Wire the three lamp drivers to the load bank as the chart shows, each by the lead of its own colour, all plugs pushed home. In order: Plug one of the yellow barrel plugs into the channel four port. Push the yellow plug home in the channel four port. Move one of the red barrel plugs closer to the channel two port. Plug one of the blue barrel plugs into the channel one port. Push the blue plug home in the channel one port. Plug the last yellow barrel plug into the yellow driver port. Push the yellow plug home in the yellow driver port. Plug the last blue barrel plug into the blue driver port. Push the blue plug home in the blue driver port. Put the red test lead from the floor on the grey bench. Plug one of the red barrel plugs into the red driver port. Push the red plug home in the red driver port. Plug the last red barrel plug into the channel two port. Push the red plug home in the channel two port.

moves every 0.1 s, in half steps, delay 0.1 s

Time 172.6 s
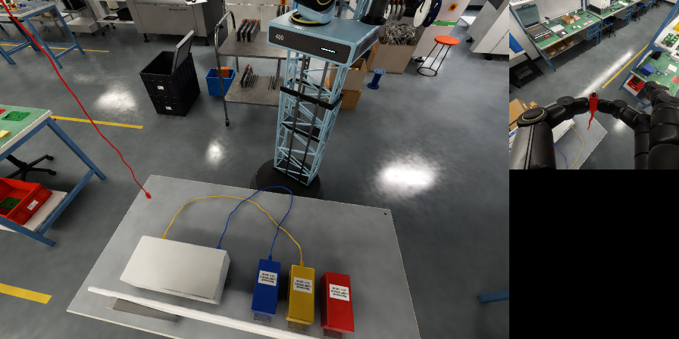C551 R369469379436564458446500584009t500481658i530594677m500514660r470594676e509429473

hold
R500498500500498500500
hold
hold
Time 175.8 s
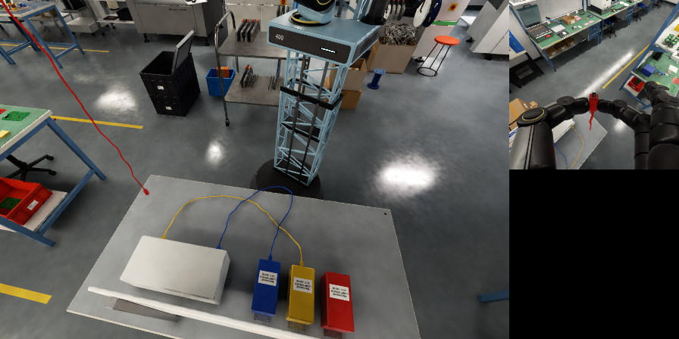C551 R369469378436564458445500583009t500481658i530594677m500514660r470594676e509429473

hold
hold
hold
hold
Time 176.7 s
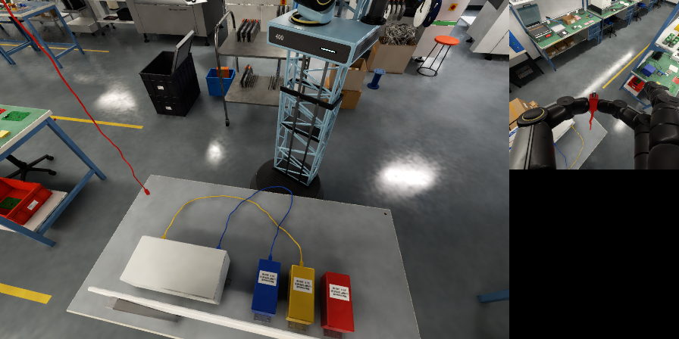C551 R370473378437565458444498583009t500481658i530594677m500514660r470594676e509429473

R519550492507494498500
R528554491510492498500
R539558487510490498500
R548564485511488496500
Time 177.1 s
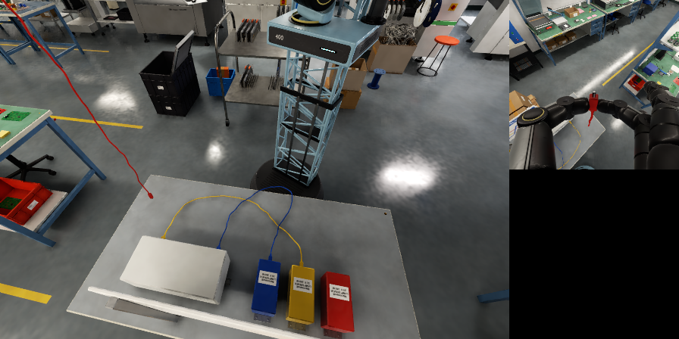C551 R374482377439568459440495580009t500481658i530594677m500514660r470594676e510428473

R558568483511486496500
R565572481514484496500
R572578478515482494500
R577582478516480493500
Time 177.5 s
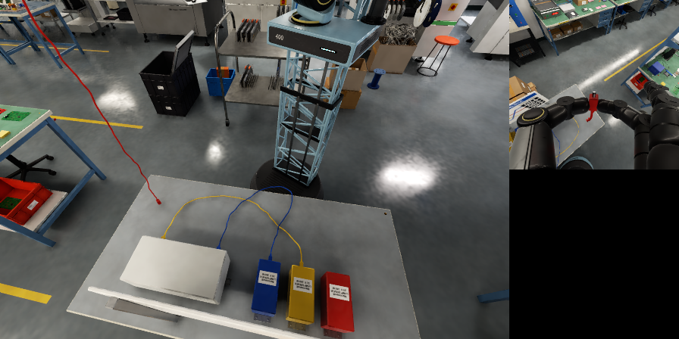C551 R386496373445572459432490573009t500481658i530594677m500514660r470594676e513427473

R580582477515478491500
R580582477515476491500
R580582477515474491500e496502502
R581584476515474491500e492502501
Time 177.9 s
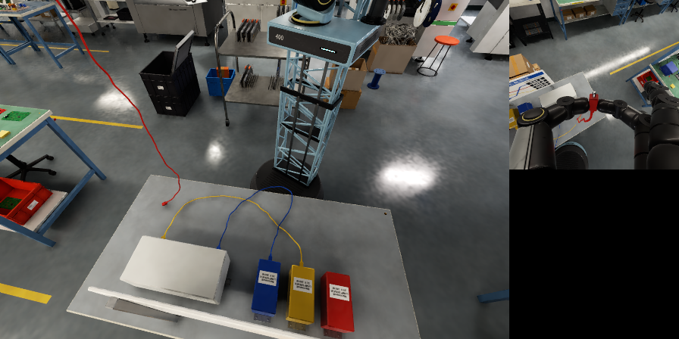C551 R404515368456580459420486558009t500481658i530594677m500514660r470594676e515427473

R581582476515472491500m500494497
R581582476515472491500
R582582479515470491500
R583580477513470490500
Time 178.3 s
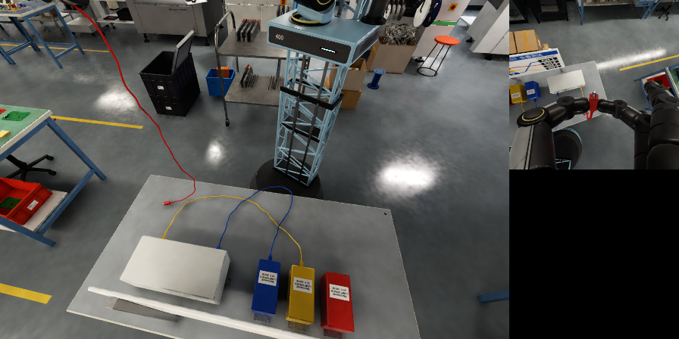C551 R418529364466585459411485543009t500481658i530594677m500514660r470594676e513428472

R583580480513468490500
R583580480513468490500
R583580480513468490500
R585580481513468490500
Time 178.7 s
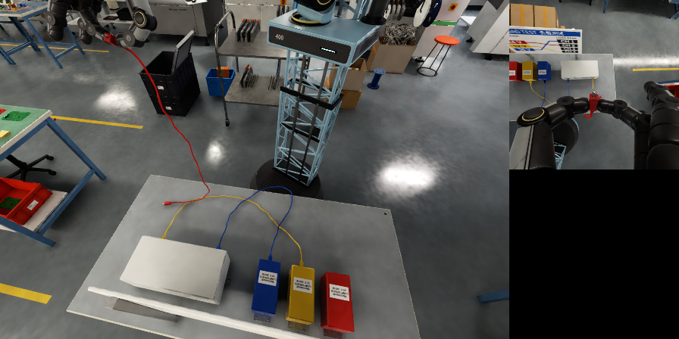C551 R435546360480590462403487521009t500481658i530594677m500514660r470594676e509430469

R586580483513468490500
R585580484512466492500
R585580484512466492500
R585580484511466493500e460524473
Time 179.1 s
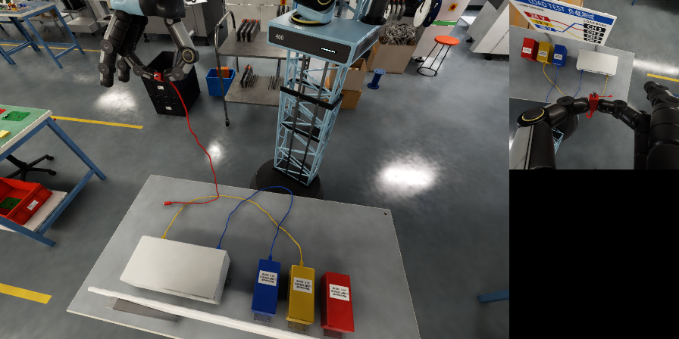C551 R455564357494595468400492495009t500481658i530594677m500514660r470594676e503433463

R587580485509466492500
R585580487509466492500
R587580488509466492500
R585578487508468494500
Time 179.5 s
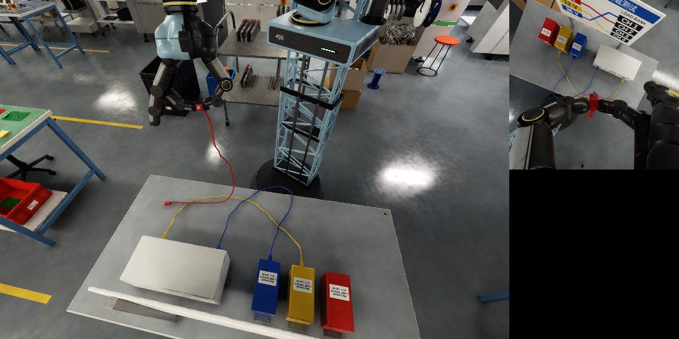C551 R470578354505596473403497474009t500481658i530594677m500514660r470594676e496439456

R577572491508472494500
R565560493507474495500
R549544496505480497500
R537532496503486497500
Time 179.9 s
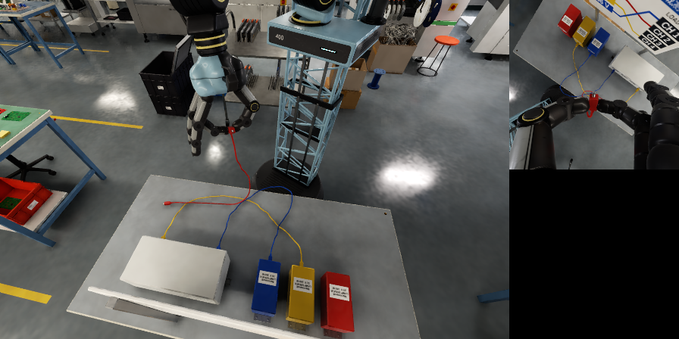C551 R485592353513597480411502455009t500481658i530594677m500514660r470594676e491445448

R523520498501492498500
R511510499
hold
hold
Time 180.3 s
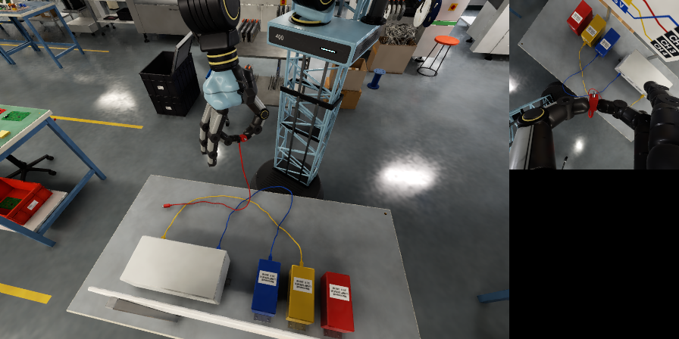C551 R490596352514597482413504451009t500481658i530594677m500514660r470594676e491446446

R500500500
hold
hold
hold
